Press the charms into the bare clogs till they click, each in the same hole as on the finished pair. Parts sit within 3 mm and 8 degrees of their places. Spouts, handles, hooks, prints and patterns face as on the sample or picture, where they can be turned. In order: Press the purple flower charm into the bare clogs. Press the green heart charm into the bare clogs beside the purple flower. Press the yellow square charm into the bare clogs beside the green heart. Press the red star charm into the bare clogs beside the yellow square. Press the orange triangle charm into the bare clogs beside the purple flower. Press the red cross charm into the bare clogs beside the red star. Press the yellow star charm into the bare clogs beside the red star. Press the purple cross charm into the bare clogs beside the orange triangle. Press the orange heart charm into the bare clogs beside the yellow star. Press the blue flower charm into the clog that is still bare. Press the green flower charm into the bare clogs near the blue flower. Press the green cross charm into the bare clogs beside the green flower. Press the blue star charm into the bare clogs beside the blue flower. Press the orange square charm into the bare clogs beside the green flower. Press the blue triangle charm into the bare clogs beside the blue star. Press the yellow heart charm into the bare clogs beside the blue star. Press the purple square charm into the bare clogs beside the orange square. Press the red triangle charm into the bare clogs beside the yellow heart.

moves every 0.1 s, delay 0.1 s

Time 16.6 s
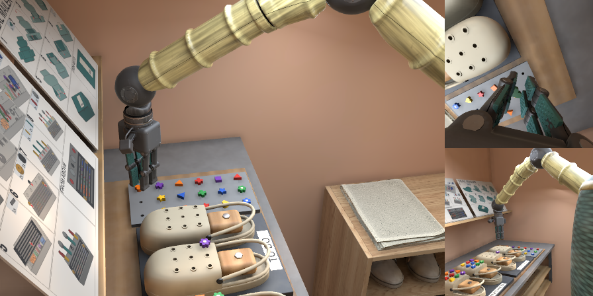C532 R457680512500600500416500554018e559561491

R529494454500502499500e517475471
R529498455e516479472
R529501455499501499500e516481472
R530502454499502500500
R530502454
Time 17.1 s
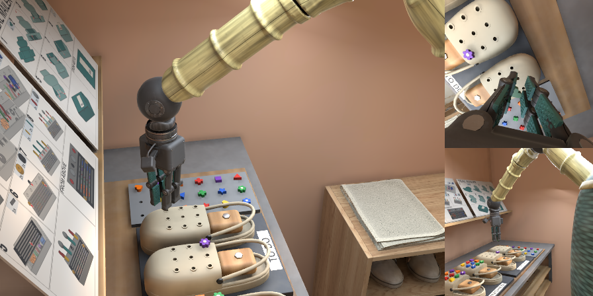C532 R472677488500600500417500556018e568548475

R530504454500501499500
R528507457500501499500
R525510460499502499500
R519509470
R513508481
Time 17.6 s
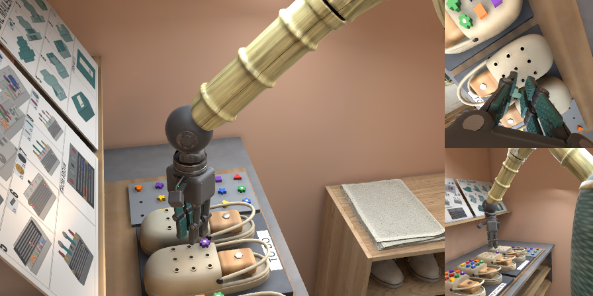C532 R488680464500600501419500559018e576541460

R507504491
R502501496500500500500
R500500499
R500500500
hold
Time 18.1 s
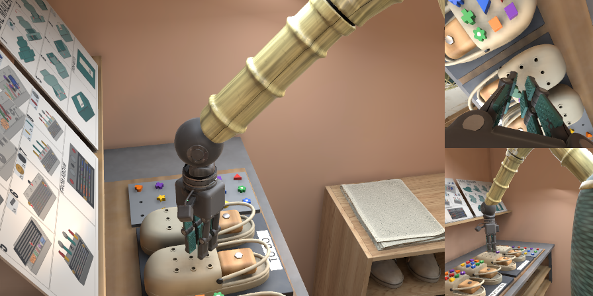C532 R491682459500600500420500559018e577541457

hold
hold
R500499500
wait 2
R500500500
hold
R500503500
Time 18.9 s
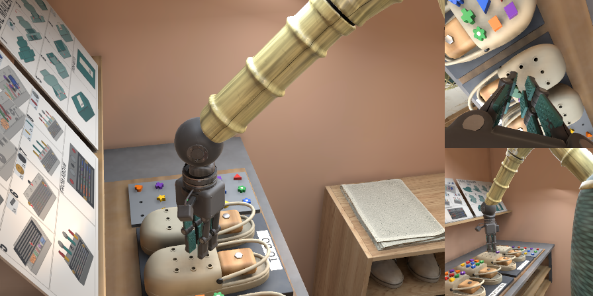C532 R491682459500600500420500559018e577541457

R500507500
R500510499
R500508499
R501505499500500500510
R501501500500500500507
